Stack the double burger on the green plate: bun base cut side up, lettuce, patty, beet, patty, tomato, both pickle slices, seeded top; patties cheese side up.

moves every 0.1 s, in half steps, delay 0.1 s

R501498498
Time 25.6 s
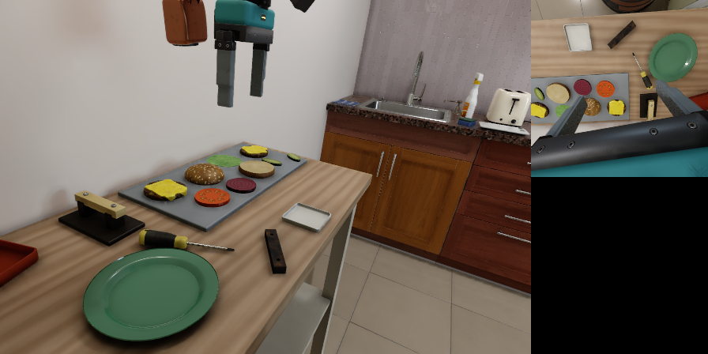C523 R494522375500600500467500406110

R502502508500496500500
R504512522500492500500
R509526548500484500500
R510542571500478500500
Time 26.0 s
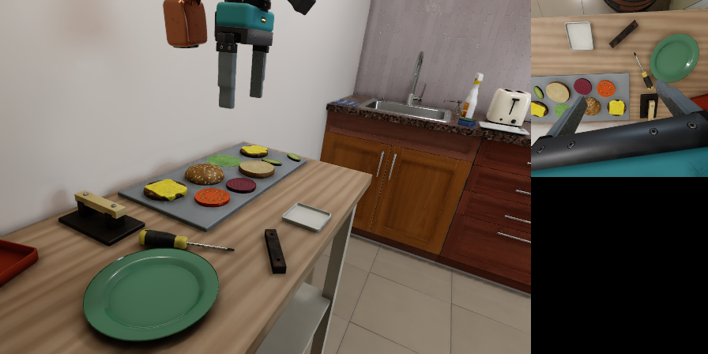C523 R495524379500600500470500405110

R514554593500472500500
R514564609500468500500
R516568619502468501500
R517572622502468501500
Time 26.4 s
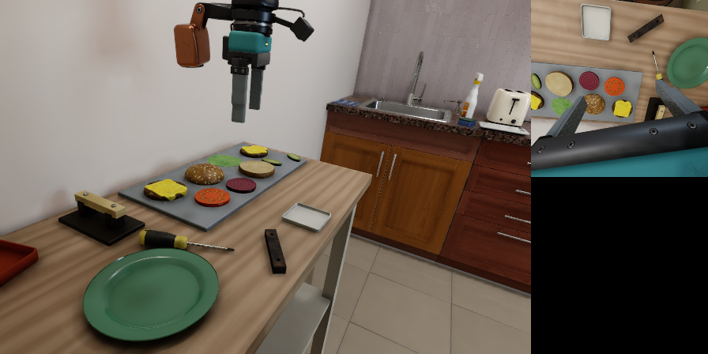C523 R497534395500600499486499401110

R519572623502468501500
R519572623502468501500
R516572624500468500500
R516574624501468498500
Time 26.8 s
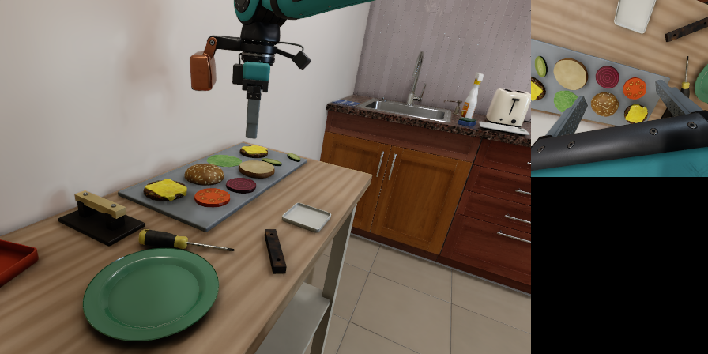C523 R499545415500600499504499400110

R516572619501466498500
R516570615503466499500
R514566602502466501500
R513562591502468501500
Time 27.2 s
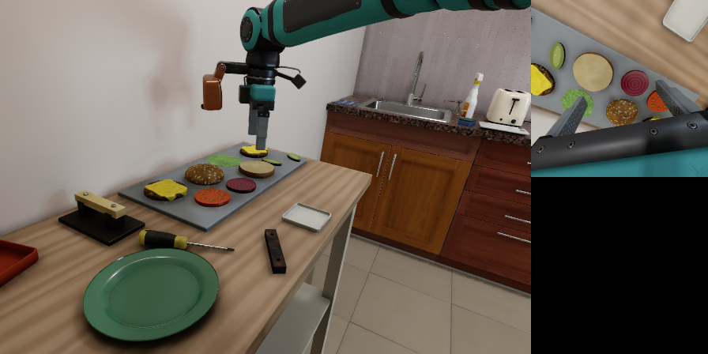C523 R501557434500600500523500403110

R510556571502472501500
R509548552502476501500
R506536532500484500500
R503520515500490500500
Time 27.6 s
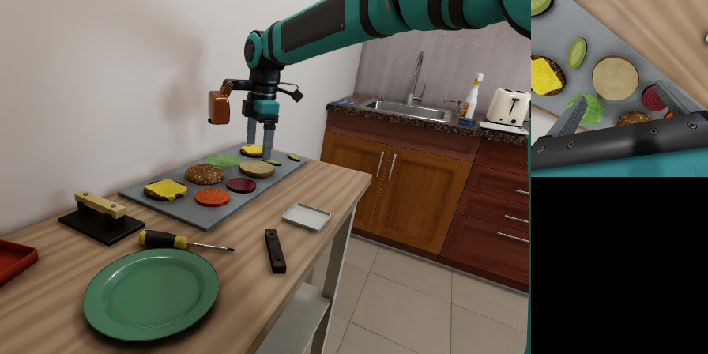C523 R503566444500600500536500407110

hold
hold
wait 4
R502494496
hold
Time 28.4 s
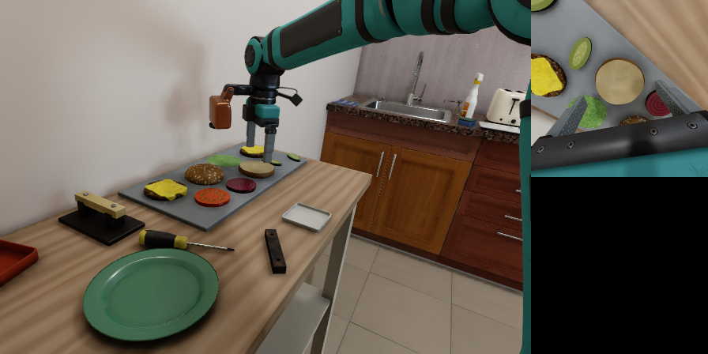C523 R503567445500600500538500408110

hold
hold
R502500496
R502514496
R504534497
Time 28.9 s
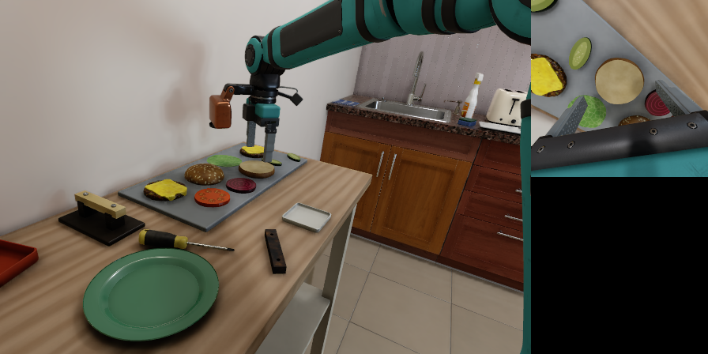C523 R503567445500600500538500408110

R503550499
R503558499
R501552498
R501544498
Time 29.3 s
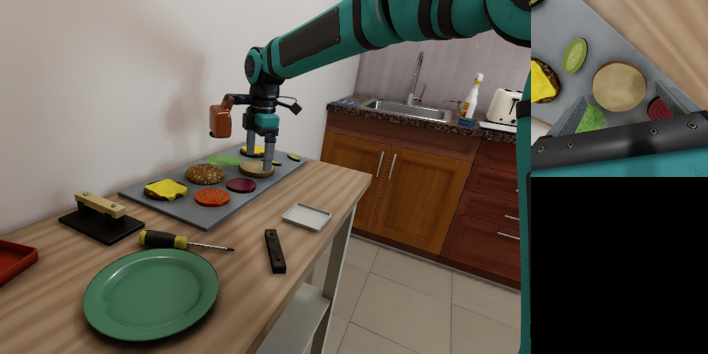C523 R503575445500600500538500408110

R501528498
hold
hold
hold
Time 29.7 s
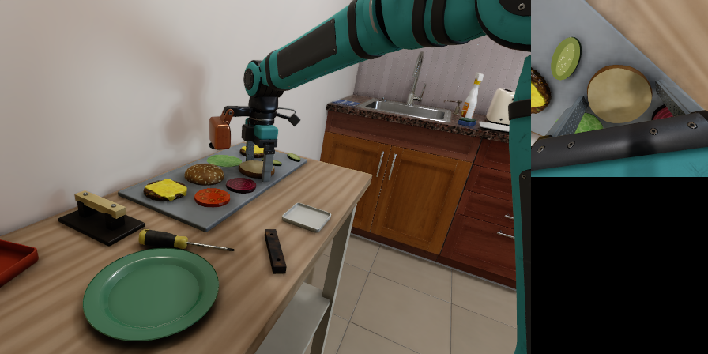C523 R503580445500600500538500408110

R501496498500500500469
hold
hold
R502494496
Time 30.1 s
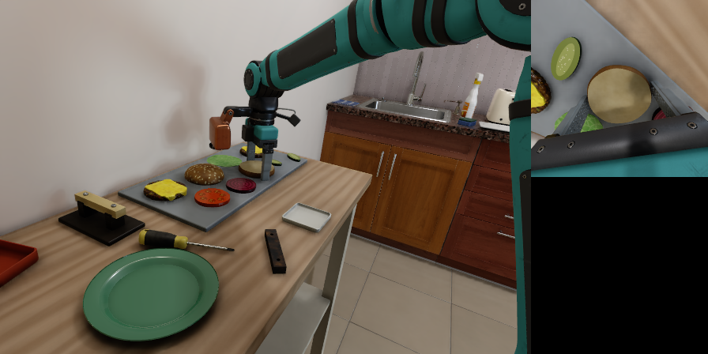C523 R503580445500600500538500408079

R502488496
R502482496
R501468498
R501454498
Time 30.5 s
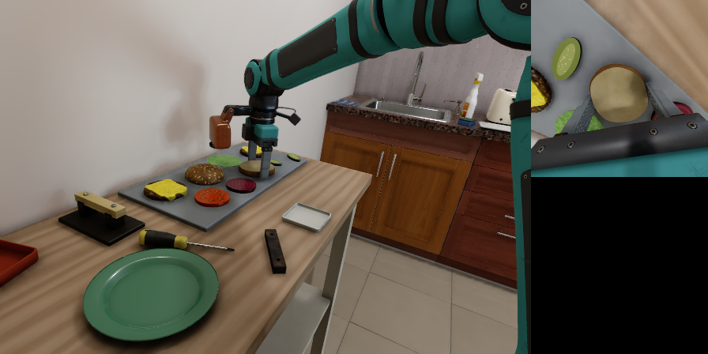C523 R503578445500600500538500408079

R501442498
R501440498
R501454498
hold
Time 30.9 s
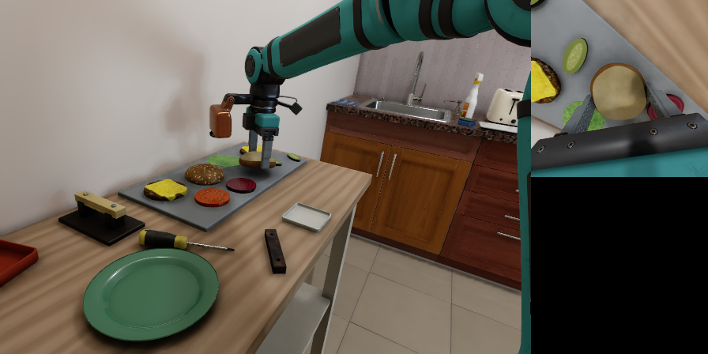C523 R503570445500600500538500408079

hold
hold
hold
R498484487
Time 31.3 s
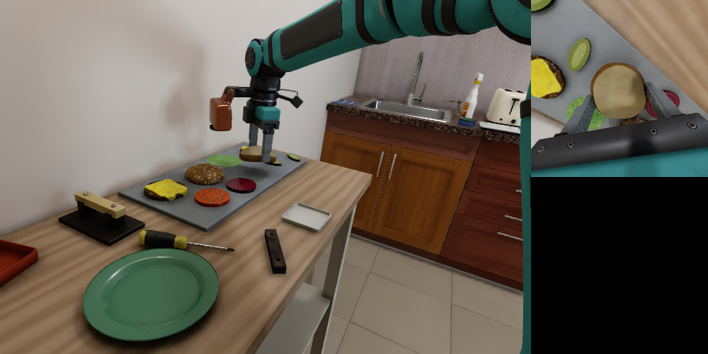C523 R503568445500600500538500408079

R493474474
R487466448
R480468422
R472476395
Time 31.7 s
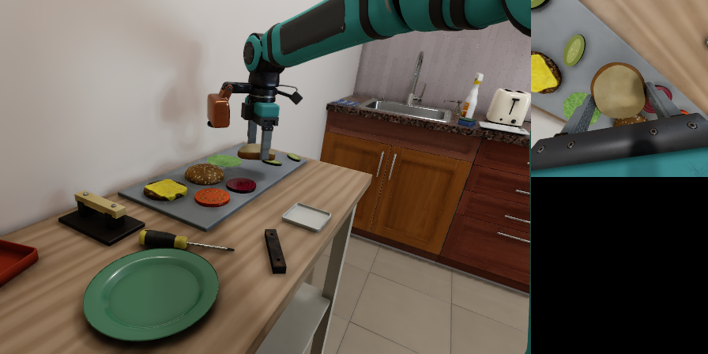C523 R501565438500600500538500408079

R465484373
R463492360
R460498352
R461500351
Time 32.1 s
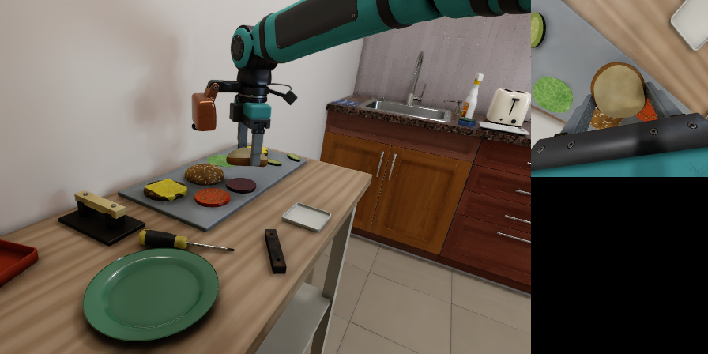C523 R495563418500600500538500408079

R460502350
R460502350
R459502351
R459502351
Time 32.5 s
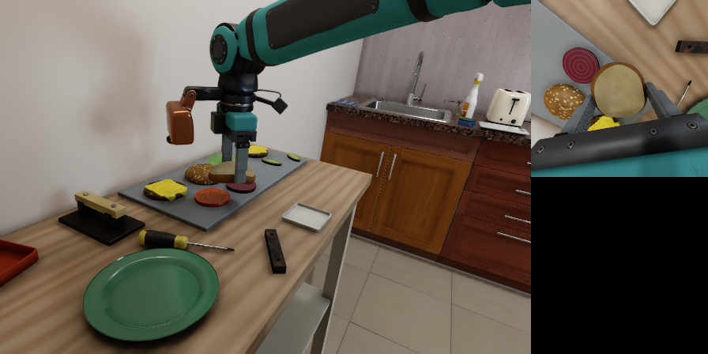C523 R489564394500600500538500408079

R461502351
R461502351
R461502351
R459504351
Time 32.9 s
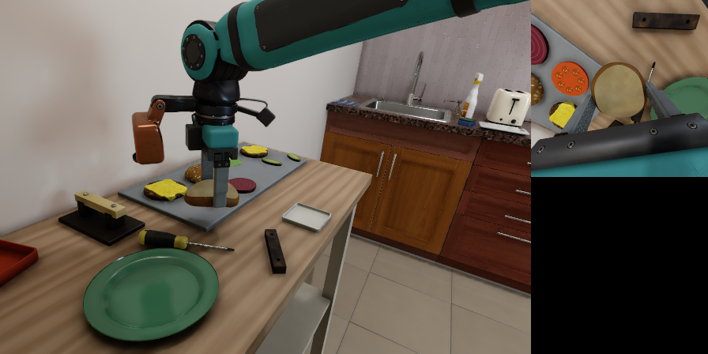C523 R482565371500600500538500408079

R460504354
R462508362
R465510373
R470514389
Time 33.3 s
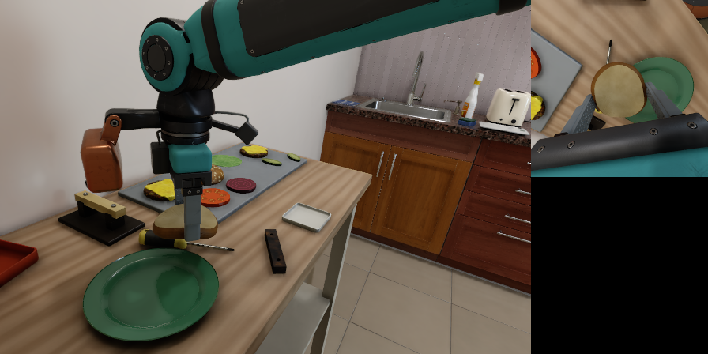C523 R476566349500600501538500408079

R475520405
R481528429
R486532450
R492524468
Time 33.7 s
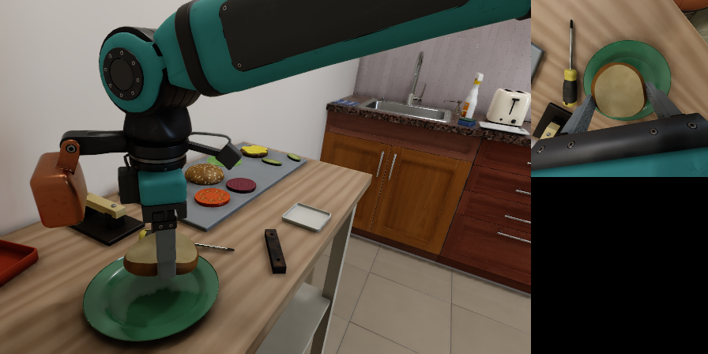C523 R472570336500600500538500408079

R497514485
hold
hold
hold
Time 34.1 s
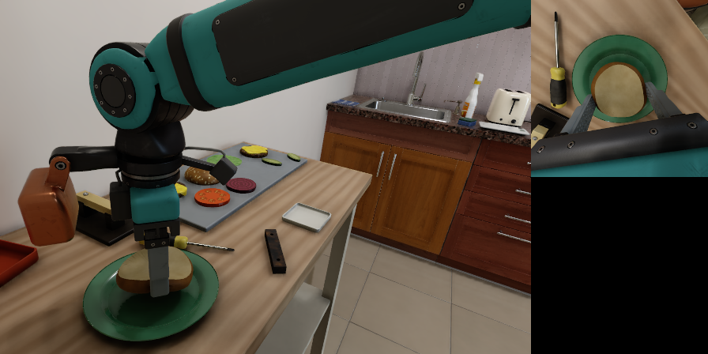C523 R472572334500600500538500408079

hold
hold
hold
R502498501
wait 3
R500508500
R500520500
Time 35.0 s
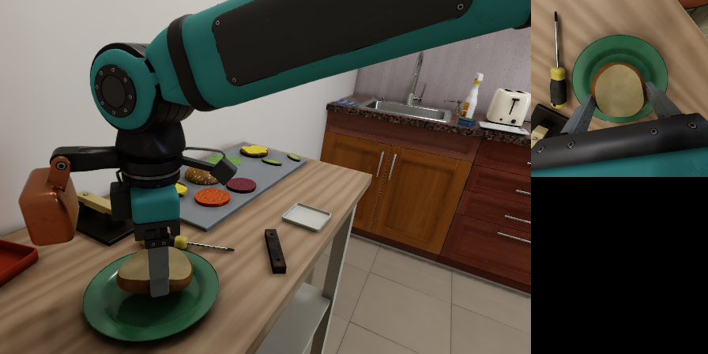C523 R472573334500600500538500408079

R498532499
R501536498
R501532498
R503524499500500500520
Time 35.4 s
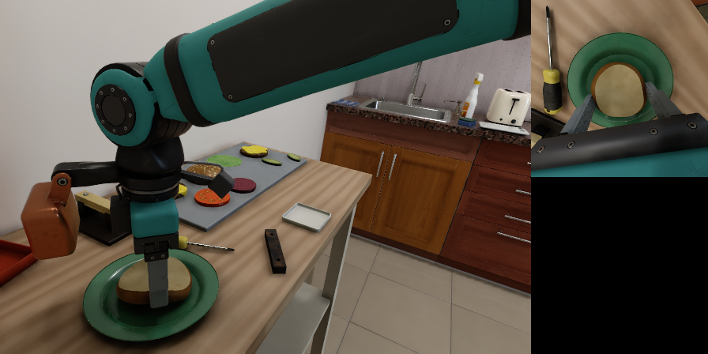C523 R472578334500600500538500408079

hold
R503506499
hold
hold
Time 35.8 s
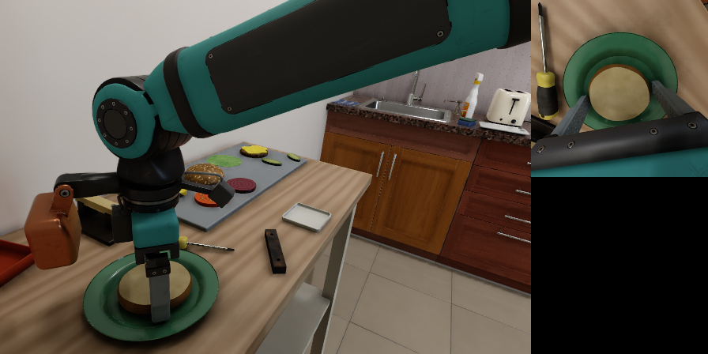C523 R472580334500600500538500408099

hold
R501480498500498500500
R501462503500494500500
R502446517502490501500
R504440539502486501491
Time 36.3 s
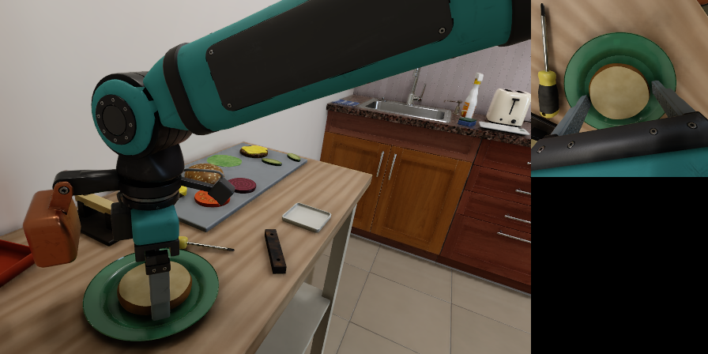C523 R472577334500600500540500408099

R506446569500484500500
R508456600500482500487
R509468620500480500500
R510478634500480500487
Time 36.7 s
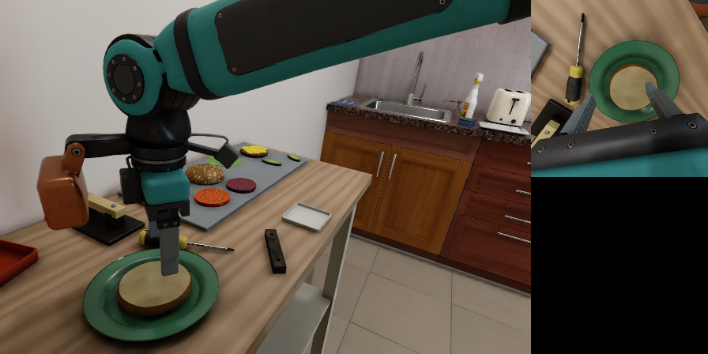C523 R472569346500600500548500412077

R512486640500482500500
R513490643501482498488
R513492643503482499500
R513494643503482499493
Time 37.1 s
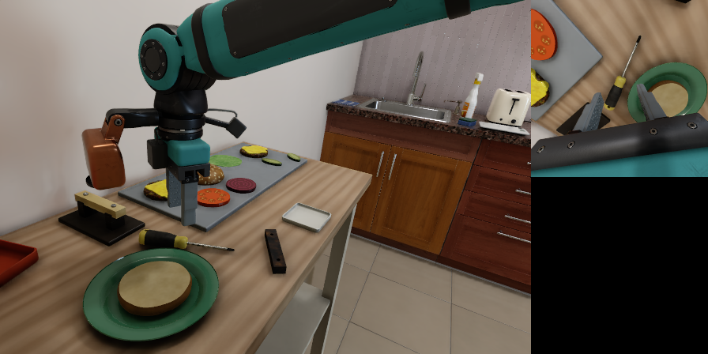C523 R474567368500600499557499418052

R512494644502482501500
R510496643502480501500
R510496643503480499500
R511496642503480499500
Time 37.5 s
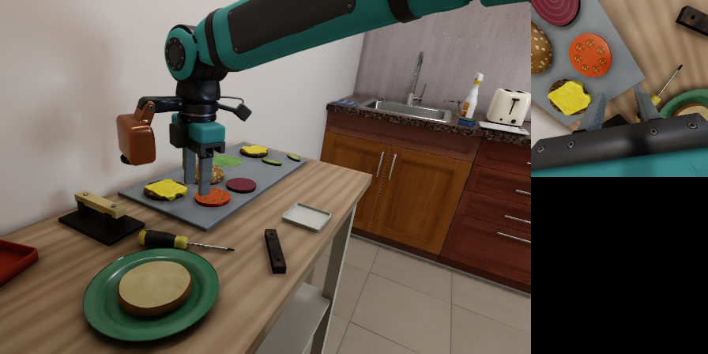C523 R475566391499600499565500424045

R513494643501482498500
R513494643500482500500
R511494642500482500500
R511494642502482501500
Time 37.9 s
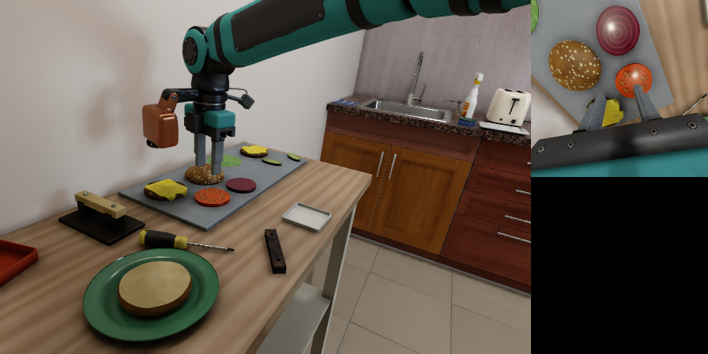C523 R477566414500600499573500432045

R512494640503482499500
R512496640503482499500
R512498635503482499500
R510500630502480501500
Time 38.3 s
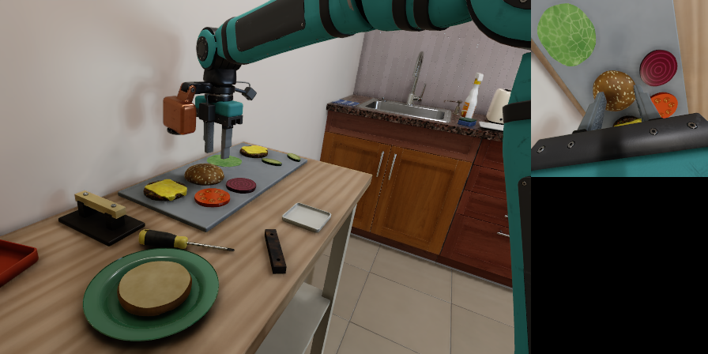C523 R478565437500600500579500439045

R510504614502480501500
R507510599500482500500
R507518576501484498500
R505522555501488498500
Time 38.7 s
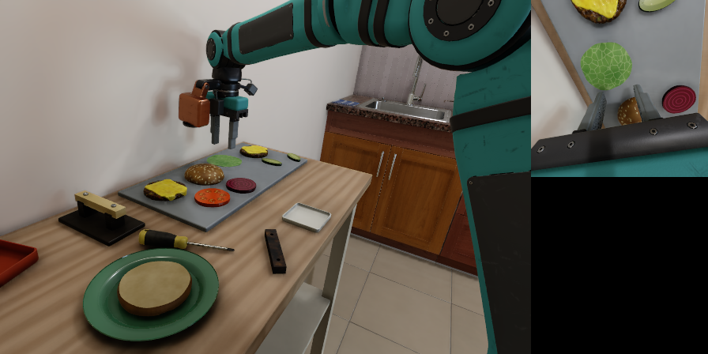C523 R480567457500600499586500449045

R504518531
R503508515502496501500
hold
hold
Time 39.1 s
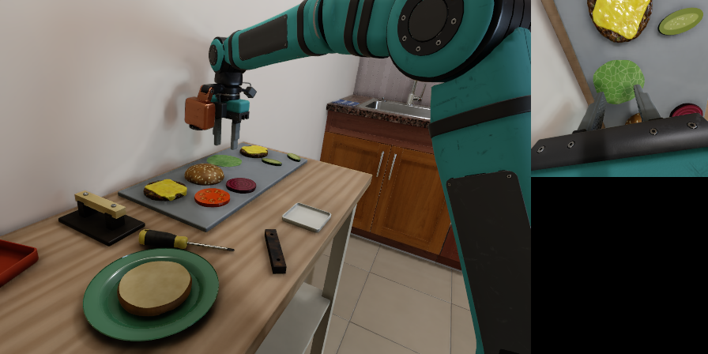C523 R480570461500600500588500452045

hold
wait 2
R500496496
hold
R500494496
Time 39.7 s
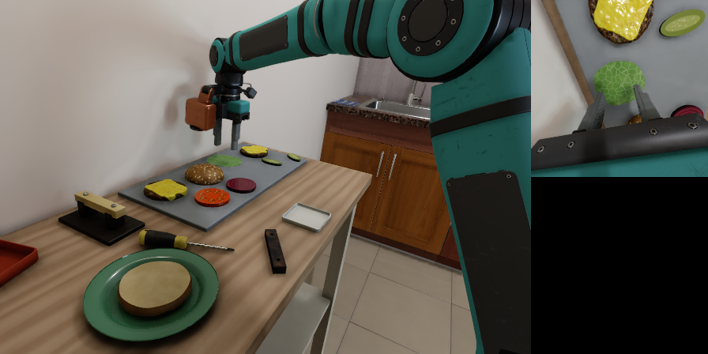C523 R480570461500600500588500452045

hold
hold
hold
R499512497
R496530498
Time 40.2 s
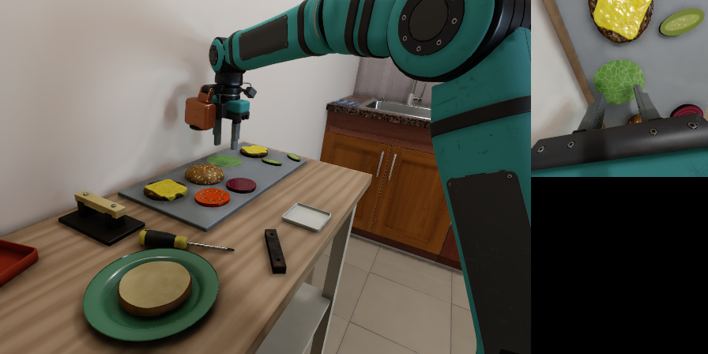C523 R480570461500600500588500452045

R496544498
R498548499
R499540497
R502530496
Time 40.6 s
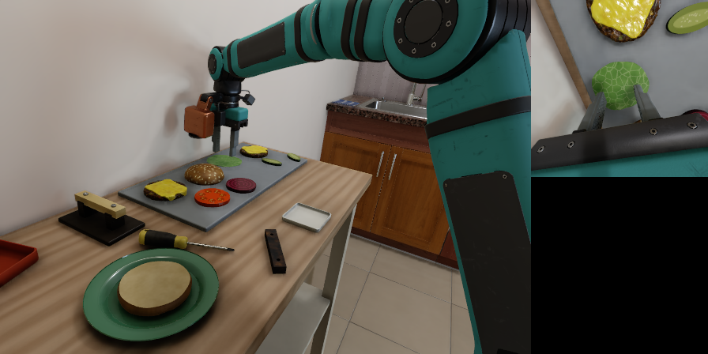C523 R479577461500600500588500452045

R502516496
hold
R501500498
R501500498500500500490
